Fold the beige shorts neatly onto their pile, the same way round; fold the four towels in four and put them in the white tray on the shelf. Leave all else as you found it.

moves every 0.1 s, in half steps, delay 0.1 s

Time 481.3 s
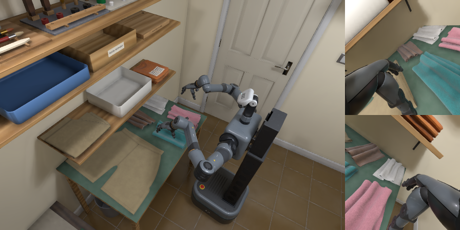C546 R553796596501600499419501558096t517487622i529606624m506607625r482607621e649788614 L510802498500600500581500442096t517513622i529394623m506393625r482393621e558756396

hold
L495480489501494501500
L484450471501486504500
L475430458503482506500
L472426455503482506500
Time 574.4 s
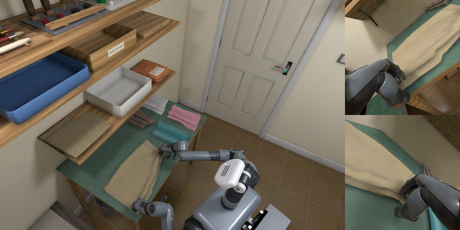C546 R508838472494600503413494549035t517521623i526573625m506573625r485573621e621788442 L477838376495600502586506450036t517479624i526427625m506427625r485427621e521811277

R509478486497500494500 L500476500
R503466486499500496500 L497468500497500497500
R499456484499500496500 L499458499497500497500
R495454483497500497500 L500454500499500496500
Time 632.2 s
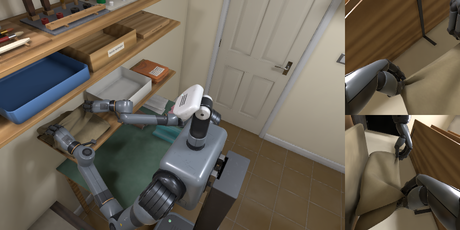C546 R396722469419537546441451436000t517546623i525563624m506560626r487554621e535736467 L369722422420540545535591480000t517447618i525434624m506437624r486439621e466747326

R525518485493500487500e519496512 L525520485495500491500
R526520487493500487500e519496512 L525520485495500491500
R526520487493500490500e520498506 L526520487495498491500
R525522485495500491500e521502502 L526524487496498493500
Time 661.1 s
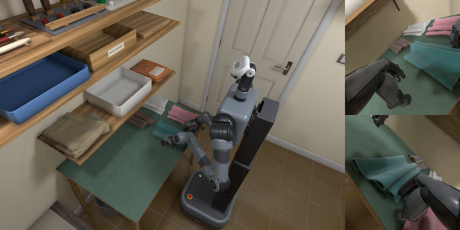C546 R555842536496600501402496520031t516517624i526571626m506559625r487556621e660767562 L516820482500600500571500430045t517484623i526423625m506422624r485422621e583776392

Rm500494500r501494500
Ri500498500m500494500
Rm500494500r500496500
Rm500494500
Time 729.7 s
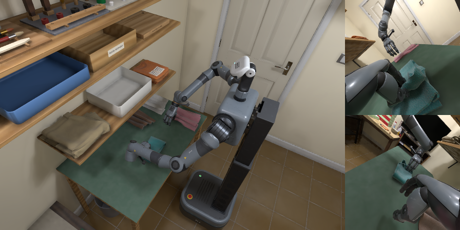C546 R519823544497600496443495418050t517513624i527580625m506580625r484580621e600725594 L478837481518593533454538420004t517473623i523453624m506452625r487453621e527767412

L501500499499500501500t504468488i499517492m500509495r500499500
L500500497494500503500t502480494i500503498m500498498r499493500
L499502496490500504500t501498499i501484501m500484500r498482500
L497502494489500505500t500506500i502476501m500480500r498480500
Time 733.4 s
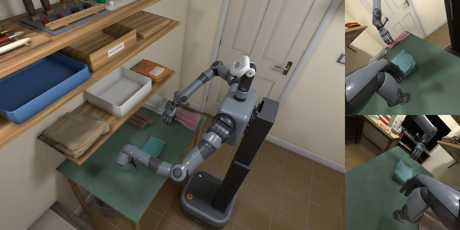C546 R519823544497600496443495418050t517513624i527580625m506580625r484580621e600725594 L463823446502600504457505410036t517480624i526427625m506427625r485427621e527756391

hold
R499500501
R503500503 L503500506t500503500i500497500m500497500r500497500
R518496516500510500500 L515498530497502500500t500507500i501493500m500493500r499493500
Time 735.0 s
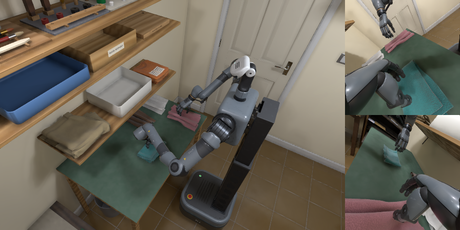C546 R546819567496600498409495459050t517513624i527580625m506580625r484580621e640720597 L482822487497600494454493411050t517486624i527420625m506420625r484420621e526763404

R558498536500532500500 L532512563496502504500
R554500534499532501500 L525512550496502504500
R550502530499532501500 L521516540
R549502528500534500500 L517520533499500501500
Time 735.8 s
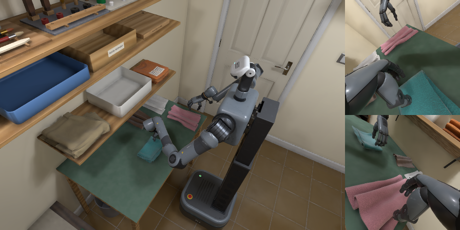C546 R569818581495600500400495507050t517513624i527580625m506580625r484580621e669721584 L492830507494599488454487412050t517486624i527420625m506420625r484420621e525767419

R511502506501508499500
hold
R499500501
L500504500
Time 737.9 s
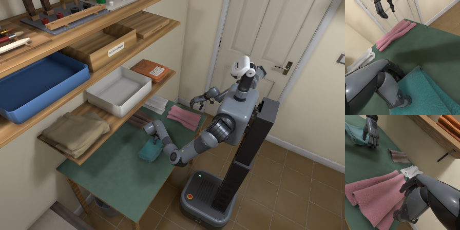C546 R572819583495600501401495516050t517513624i527580625m506580625r484580621e673722581 L492841509494599488454486412050t517487623i527420625m506420625r484420621e527769423

hold
L499504499500498500500t500494500i500505500m500505500r500505500
hold
L500504497500500500500t500494500i500505500m500505500r500505500
Li500505500m500505500r501506500
Lt500495500i500505500m500505500r501506500
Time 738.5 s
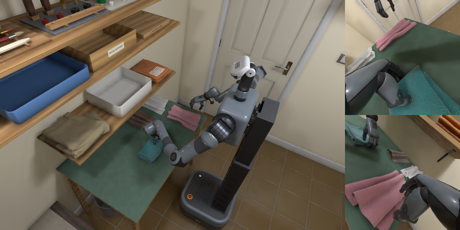C546 R572819583495600501401495516050t517513624i527580625m506580625r484580621e673722581 L492841508493599487455486412044t517485624i526424625m506425625r485425621e527769423

Lt500499500i500505500m500505500r501506500
L501506501i499505500m500505500r501506500
Li499505500m500505500r501506500
Lt501499500i499505500m500505500r501506499
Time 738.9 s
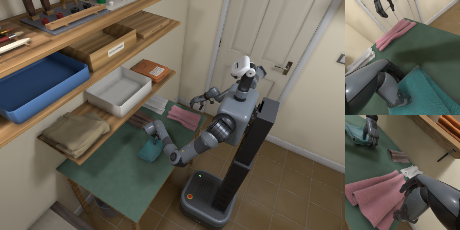C546 R572819583495600501401495516050t517513624i527580625m506580625r484580621e673722581 L492842508493599487455485412038t516485624i526430625m506430625r486432621e527769423

Li499506500m500505500r501506499
Li499506500m500505500r501506500
Li499506500m500505500
Lt500498500i499506500m500505500r500505500
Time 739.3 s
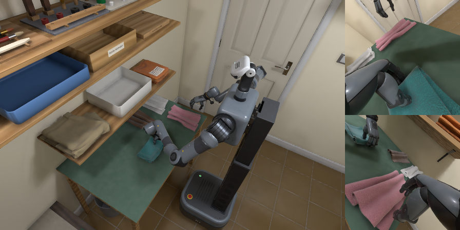C546 R572819583495600501401495516050t517513624i527580625m506580625r484580621e673722581 L492842509493599487455485412033t517486624i525437625m506436625r486439621e527769423

L499506499i499506500m500505500r501506500
Li499507500m500505500r501506500
Li499507499m500506500r500506500
Li499508499m500506500r501506499
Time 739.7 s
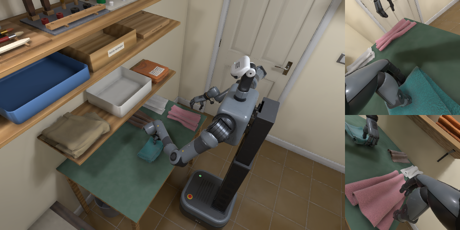C546 R572819583495600501401495516050t517513624i527580625m506580625r484580621e673722581 L492842509493599487455485412028t517486624i524443626m506442625r487445621e527769423

Li499508498m500506499r501506499
L499506496m500507499
Lm500506499
Lt500487499i500503499m500502499r500501500
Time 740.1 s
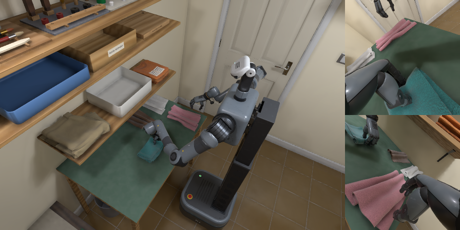C546 R572819583495600501401495516050t517513624i527580625m506580625r484580621e673722581 L492842509493599487455486412021t517487624i524450624m506448625r487451621e527769423

Lt501474495i499510496m500504497
Lt503462490i499517493m500507496
Lt504460487i499518490m500509495
Lt504462488i499518491m500509496
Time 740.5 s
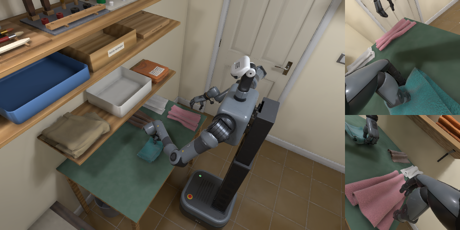C546 R572819583495600501401495516050t517513624i527580625m506580625r484580621e673722581 L492842508493599487455485412010t516479623i523454624m506452623r487452621e527769423

Lt504462487m500509496
Lm500510496
Lt504462486
Lt504461486
hold
L501504501
Lt504461486
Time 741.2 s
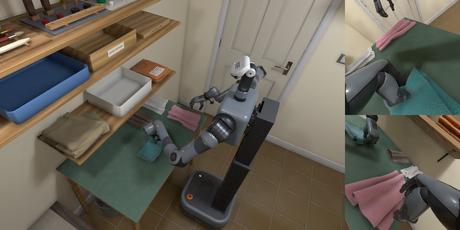C546 R572819583495600501401495516050t517513624i527580625m506580625r484580621e673722581 L492841508493599487455485412007t517477624i523454624m506453624r487452621e527769423

hold
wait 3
L496472493504500496500
L492444483509500495500
L488430476510500493500
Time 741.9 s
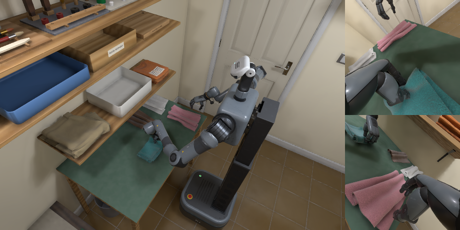C546 R572819583495600501401495516050t517513624i527580625m506580625r484580621e673722581 L491837507494599489455487412006t517476624i523453624m506453625r487452621e527769421

L487428471510500493500
L481430465509500495500
L479434462509498495500
L477436461509496495500
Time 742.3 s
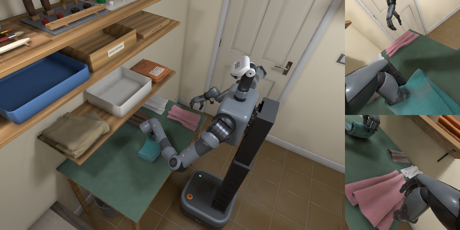C546 R572819583495600501401495516050t517513624i527580625m506580625r484580621e673722581 L488822501498600496454496411006t517475624i524452624m506453625r487452621e526766412

L477436461509496495500
L477434464509496495500
L478432468510492493500
L481430474513482493500
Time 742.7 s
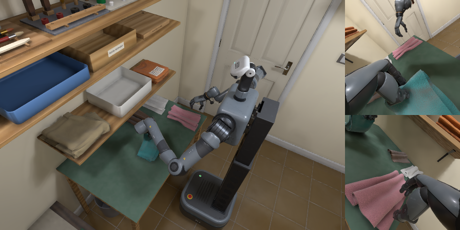C546 R572819583495600501401495516050t517513624i527580625m506580625r484580621e673722581 L483808493501600503458504409006t516475624i524452624m506452625r487452621e525762404

L484424477514474495500
L485424478514472495500t505463486
L488424481514472495500
L491430487516472496500
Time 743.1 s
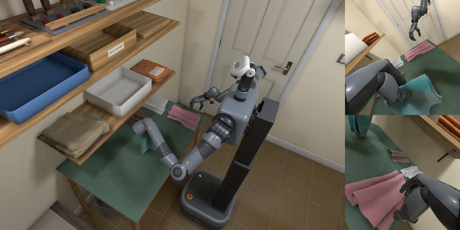C546 R572819583495600501401495516050t517513624i527580625m506580625r484580621e673722581 L480792488503599514476515404006t515474623i524452624m506451626r487452621e528760396

L493436493516472496500m500512493
L496442496517472498500
L497444497518472499500
L499448499518472499500
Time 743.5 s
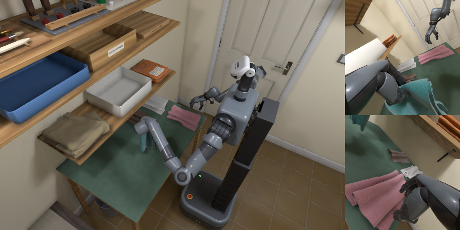C546 R572819583495600501401495516050t517513624i527580625m506580625r484580621e673722581 L478778487501596527496527404006t514474623i524451624m506450626r487451621e532760390

L500454500518472499500t507464486
L499458501520472501500
L497462500517474501500
L500478500511484500500
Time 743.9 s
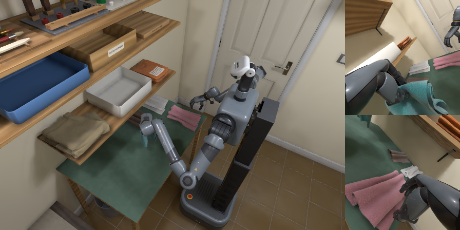C546 R572819583495600501401495516050t517513624i527580625m506580625r484580621e673722581 L478768488494592539516540410006t513473623i524451624m506449627r487451622e539762386

hold
hold
hold
hold
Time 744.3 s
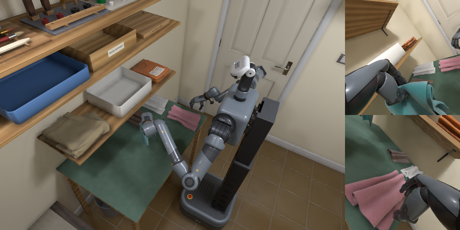C546 R572819583495600501401495516050t517513624i527580625m506580625r484580621e673722581 L478766488492591542520543412006t512473623i524452624m506449627r487451622e542764386

hold
L500498500
hold
hold
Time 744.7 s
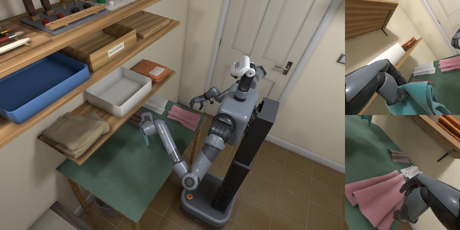C546 R572819583495600501401495516050t517513624i527580625m506580625r484580621e673722581 L477766488492591542520543412006t512473623i524452624m506449627r487451622e542764386

hold
hold
hold
hold
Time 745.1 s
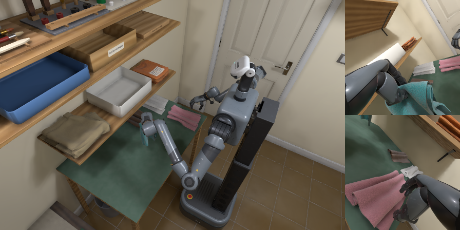C546 R572819583495600501401495516050t517513624i527580625m506580625r484580621e673722581 L477766488492591542520542412006t512473623i524452624m506449627r487451622e542764386

hold
hold
hold
hold
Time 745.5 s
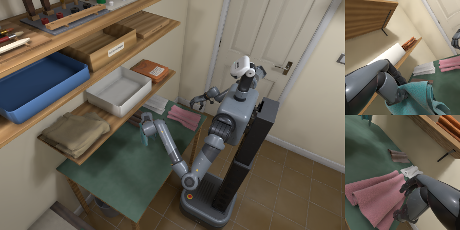C546 R572819583495600501401495516050t517513624i527580625m506580625r484580621e673722581 L477766488492591542520542412006t512473623i524452624m506449627r487451622e542764386

hold
hold
L501474499508488503500
L501448499515476508500
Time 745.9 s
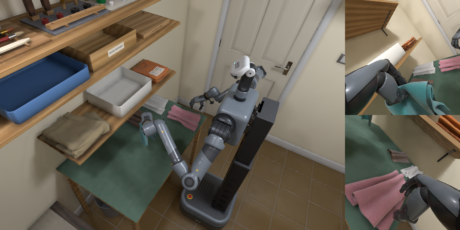C546 R572819583495600501401495516050t517513624i527580625m506580625r484580621e673722581 L477766488491590542521543412006t512473623i524452624m506449627r487451622e542764386

L501436501517472509500
L500436503518474508500e524524516
L497438503518474508500e520528525
L494438503517472509500
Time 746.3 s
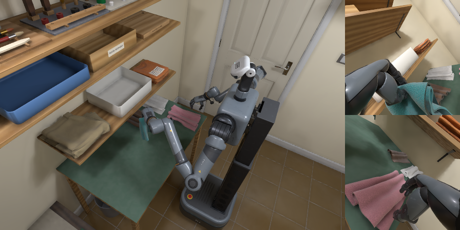C546 R572819583495600501401495516050t517513624i527580625m506580625r484580621e673722581 L477752488477584550534555424006t511473623i524452624m506449627r487450622e547767387

L494436505518472511500
L494434505518472511500
L494434505517474509500
L493432507514478509500
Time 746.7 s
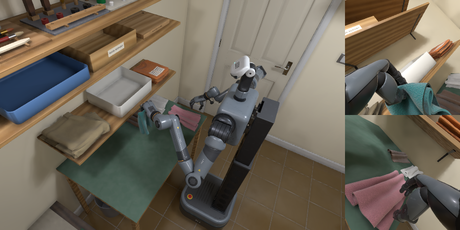C546 R572819583495600501401495516050t517513624i527580625m506580625r484580621e673722581 L475738489461575553544566439006t511473623i524452624m506448627r487450622e549773394

L487426509512480510500
L483424511511480512500t510465487
L480420513511482512500
L478418515511482512500
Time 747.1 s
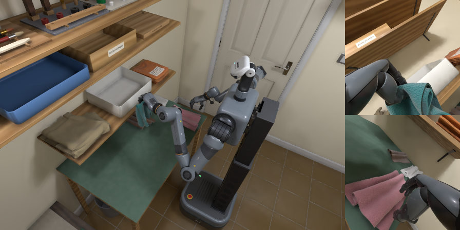C546 R572819583495600501401495516050t517513624i527580625m506580625r484580621e673722581 L471722491447567552547574452006t510472623i524452624m506448627r487449622e543775405

L474422516510482510500
L471426519510482510500
L468436522511482512500
L465446521511482512500
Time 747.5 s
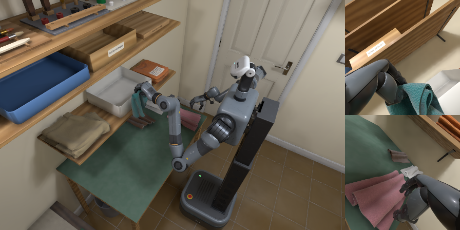C546 R572819583495600501401495516050t517513624i527580625m506580625r484580621e673722581 L465705495436559549547581463006t510472623i524452624m506448627r487449622e531771417

L462458524508484509500r501508496
L458468525505488506500
L448476529504492504500
L438480536503494503500
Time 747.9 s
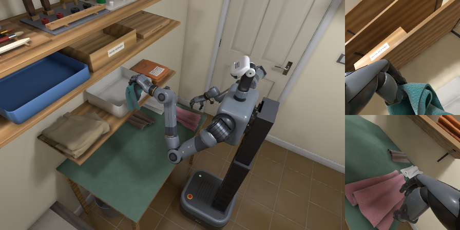C546 R572819583495600501401495516050t517513624i527580625m506580625r484580621e673722581 L456696501428554545546584472006t509472622i524452624m506448627r487450622e524766427

L431486540501494501500
L432490539501494501500
L457494524
L486498508
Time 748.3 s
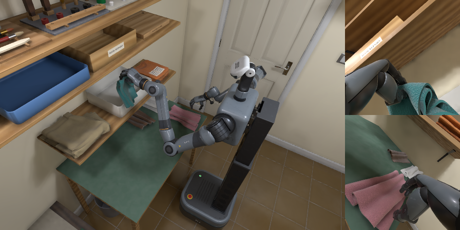C546 R572819583495600501401495516050t517513624i527580625m506580625r484580621e673722581 L442694509426553542547585474006t509472622i524452624m506448627r487450622e518760436

hold
hold
hold
hold
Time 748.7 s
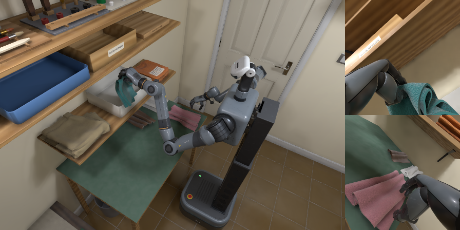C546 R572819583495600501401495516050t517513624i527580625m506580625r484580621e673722581 L441693509426553542546585474006t509472622i524452624m506448627r487450622e517759437

hold
hold
L499498501
L486492508500500503500
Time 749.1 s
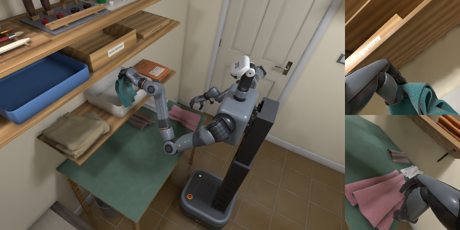C546 R572819583495600501401495516050t517513624i527580625m506580625r484580621e673722581 L441694509426553542546585474006t509472622i524452624m506448627r487450622e517760437

L471490516501500504500
L464492520501500504500
L464496520503500503500
L462502521501500501500
